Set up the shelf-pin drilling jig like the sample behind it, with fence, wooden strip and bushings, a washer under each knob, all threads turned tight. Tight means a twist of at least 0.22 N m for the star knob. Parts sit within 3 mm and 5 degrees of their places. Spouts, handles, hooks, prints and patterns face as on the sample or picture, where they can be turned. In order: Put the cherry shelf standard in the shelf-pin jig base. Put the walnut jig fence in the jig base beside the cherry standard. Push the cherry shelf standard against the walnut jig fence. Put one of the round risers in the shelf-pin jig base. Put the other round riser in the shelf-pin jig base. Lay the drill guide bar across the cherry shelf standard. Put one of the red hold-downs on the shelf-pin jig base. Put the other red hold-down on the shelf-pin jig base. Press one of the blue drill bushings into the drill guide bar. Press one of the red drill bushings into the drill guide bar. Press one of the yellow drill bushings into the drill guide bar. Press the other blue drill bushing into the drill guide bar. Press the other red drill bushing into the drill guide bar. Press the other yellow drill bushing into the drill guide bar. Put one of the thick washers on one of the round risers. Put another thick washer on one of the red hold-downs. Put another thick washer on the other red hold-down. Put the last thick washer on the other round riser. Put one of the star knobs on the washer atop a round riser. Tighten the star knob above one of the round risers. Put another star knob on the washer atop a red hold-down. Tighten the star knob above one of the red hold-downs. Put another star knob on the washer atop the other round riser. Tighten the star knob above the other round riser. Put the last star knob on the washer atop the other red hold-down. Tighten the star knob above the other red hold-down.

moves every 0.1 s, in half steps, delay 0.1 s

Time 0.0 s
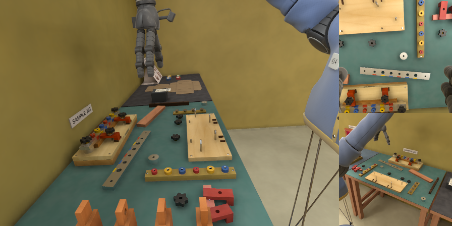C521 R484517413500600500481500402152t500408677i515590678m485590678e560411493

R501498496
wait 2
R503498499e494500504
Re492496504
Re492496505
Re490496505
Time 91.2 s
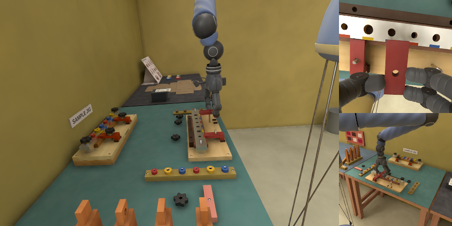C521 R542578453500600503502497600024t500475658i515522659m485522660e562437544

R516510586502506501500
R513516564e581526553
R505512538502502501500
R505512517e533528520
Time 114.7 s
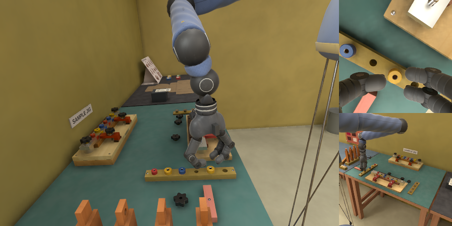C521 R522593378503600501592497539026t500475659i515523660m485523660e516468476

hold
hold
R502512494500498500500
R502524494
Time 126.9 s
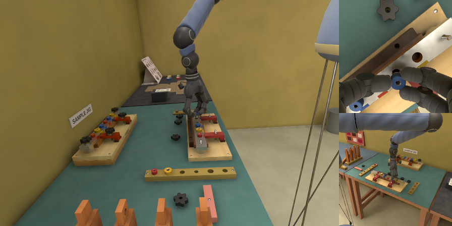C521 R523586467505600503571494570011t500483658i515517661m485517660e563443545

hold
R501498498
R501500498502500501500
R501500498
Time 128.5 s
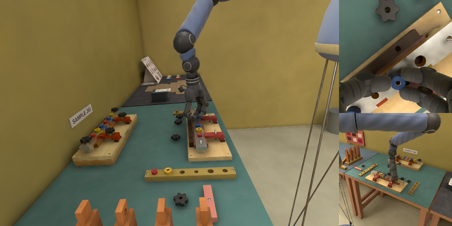C521 R523591467504600506571492570011t500483658i515517660m485517660e560446542

hold
R503498499t500504498i500494498m500495498
Rt500501500i500499500m500499500
Rt500498500i500502500m500502500
Rt500497500i500503500m500503500
Rt500496500i500504500m500504500
R501494496i500504500m500504500
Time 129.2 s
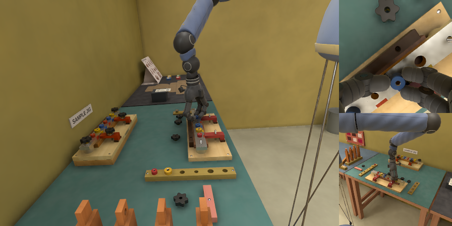C521 R523591467504600506571492570016t500481658i515519661m485519660e560447542

R501478496t500497500
R503464499m500501500
R512470509501500498500
R521486518t500499501
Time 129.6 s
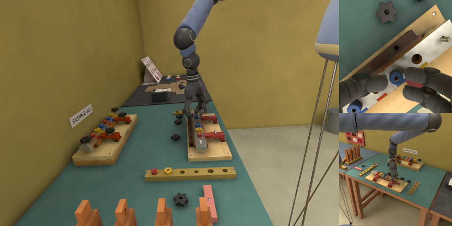C521 R524587467504600506571492570022t500478658i515522661m485522660e561444543

R523500519
R518508515
R511514506i500500499e503504499
R504516499e496506494
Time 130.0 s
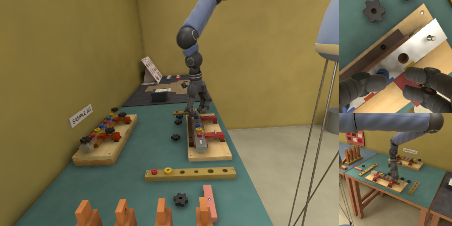C521 R528588472505600506571492570022t500477658i515522661m485522660e565444546

Re499506497
R504506499501500498500
Rt500498503
hold
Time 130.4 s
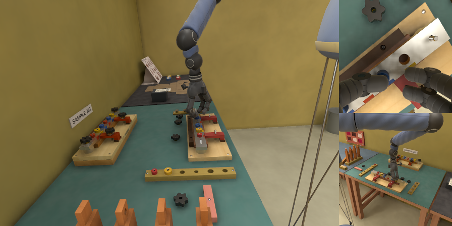C521 R527589471505600506571492570021t500478656i515522660m485522660e565444546

R504502499t500500503i500497500m500497500
R503486499t500500501i500498499m500497499
R499470491502498501500t500505499i500495498m500494497
R482462462500494500500t500510495i500492496m500491496
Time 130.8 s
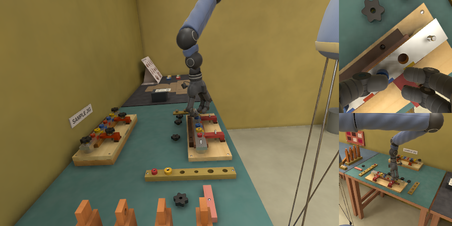C521 R527587471505600506571492570019t500478658i515520659m485520660e565443546

R465464428500488500500i500492497
R452474408500486500500t500497502i500502502m500503502
R450486403500486500500e420496433
R449492405499486502500t500493504
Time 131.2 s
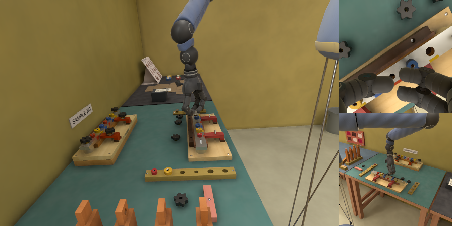C521 R518581454504600506564492577012t500482657i515517659m485516659e550441534

R449494405499484502500
R451496406497484501500
R451498406497486501500
R449500405499486502500e439504421
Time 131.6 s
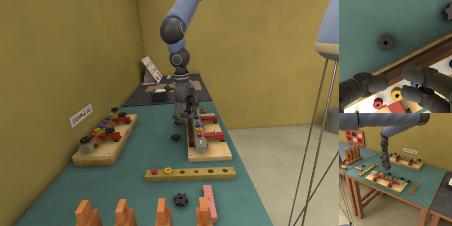C521 R508580436503600506555493583017t500479658i515519660m485519660e538442521

R450502403499486502500
R449504405499486502500
R449506405497484501500
R449510405497484501500
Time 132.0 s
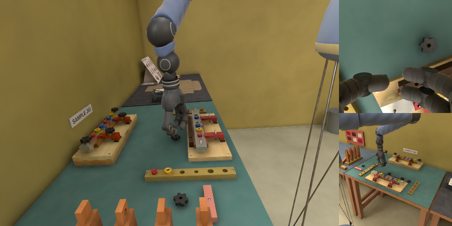C521 R497581415502600506546494588017t500479658i515519660m485519660e525443502

R451512406499486504500e459518413
R452516408499486504500e462516410
R450518408497486501500
R454528411497486501500
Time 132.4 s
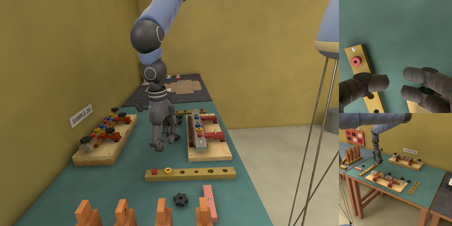C521 R485585395501600505536495593017t500479658i515519660m485519660e516446483

R459534419499488504500
R471532445499492504500
R485530471499496502500
R497518490499498502500
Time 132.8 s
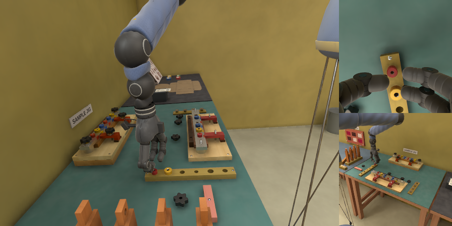C521 R477592380501600504529496596017t500479658i515519660m485519660e511452466

R501504498
hold
hold
R499510496
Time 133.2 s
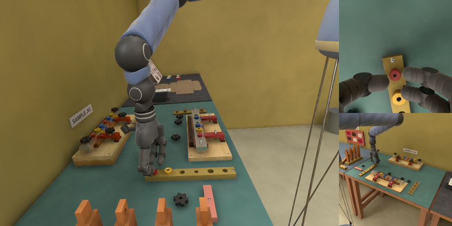C521 R477594380500600504528496596017t500479658i515519660m485519660e511454464

R498524493498500499500
R498526493
R501518496t500505500i500496500m500496500
R501508498t500506500i500495500m500495500
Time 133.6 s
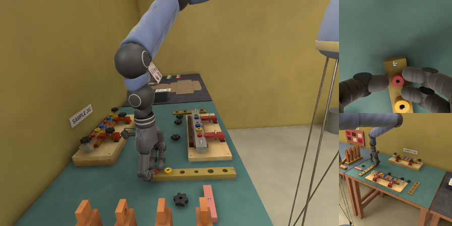C521 R477599379501600503528497596017t500479658i515519660m485519660e511457463

R503502499m500495500
Rt500499500i500495500m500499500
R501500498t500501499i500499499m500498499
R501500498t500505496i500496497m500495497
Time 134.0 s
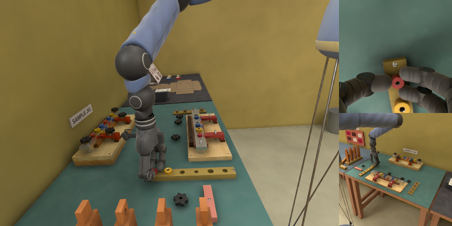C521 R477599379500600503528497596010t500483659i515514660m485516660e511458463

Rt500510495i500494496m500492496
Rt500510494i500493496
R501486498t500510495i500493497m500491496
R503472499
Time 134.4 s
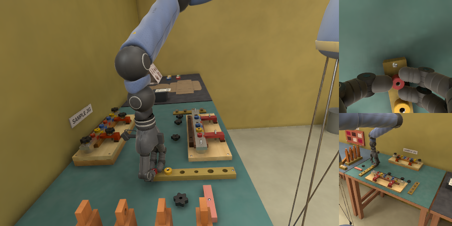C521 R477599379500600503528497596007t500485657i515514659m485515660e511458463

R508460507500504500500i500492497
R516454521500508500500m500490495
R532454548500518500500
R544454571501526498500
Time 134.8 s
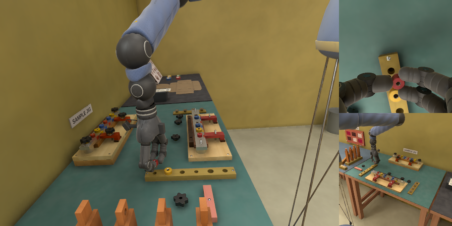C521 R480590385500600503535497594007t500485657i515514659m485515660e513452472

R554462586501532498500
R558470591501534498500
R560478592501534496500e542488596
R558480591501534496500
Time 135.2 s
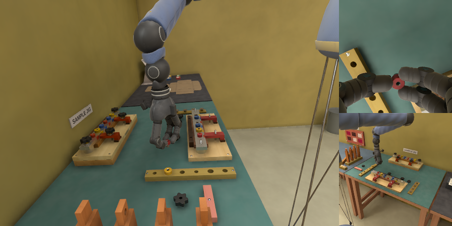C521 R490584402501600502554498584007t500485657i515514659m485515660e519450489

R558484591501534496500
R558486593501536496500
R558490593501536496500
R560494592501534498500e567496590
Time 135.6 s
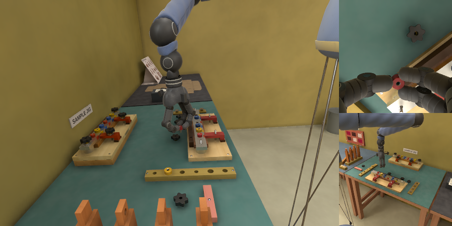C521 R503581423503600502575496567007t500485657i515514659m485515660e530448510

R560498592501534498500
R558500593501536498500
R557508591501534496500
R555516584501532496500
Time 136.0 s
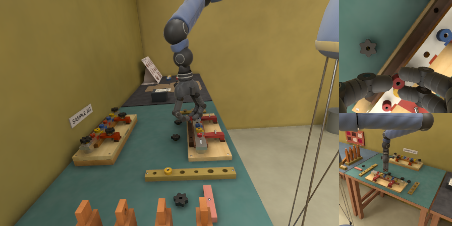C521 R517582446505600500591495542007t500485657i515514659m485515660e551448534

R538522559501522498500e558510551
R522524533501512498500e533512527
R510514512501506498500e515508512
R504504499
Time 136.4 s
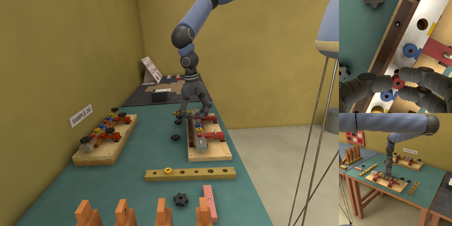C521 R523587456506600499595494531007t500485657i515514660m485515660e559450541

R501498498502500501500
hold
hold
hold
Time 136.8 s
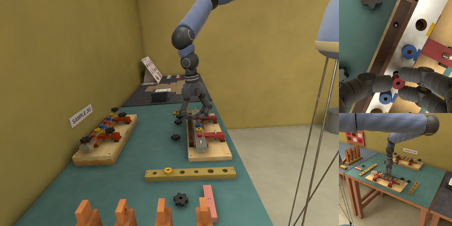C521 R522587456506600500595494531007t500485657i515514659m485515660e559450541

R501500496
R499504497501500498500
R501506498
R501508498
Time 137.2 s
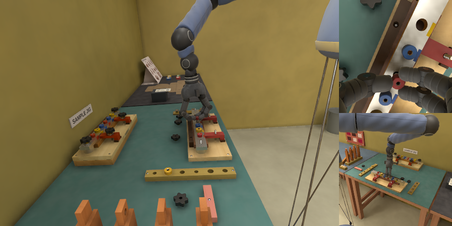C521 R522588456507600500595493531007t500485657i515514659m485515660e558451541

R501508498500500500500
R501508498
R503508497t500509496i500492496m500489494
R503510497
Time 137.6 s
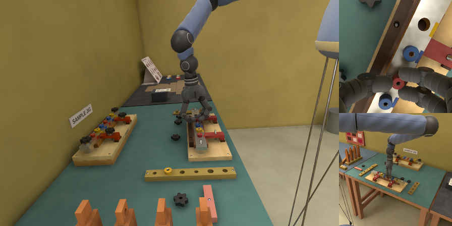C521 R522590456507600500595493531007t500485657i515514659m485515660e558452540

hold
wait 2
Rt500504498i500496498m500494497
R501498496t500500499i500499500m500499500
Rt500498500i500502500m500501500
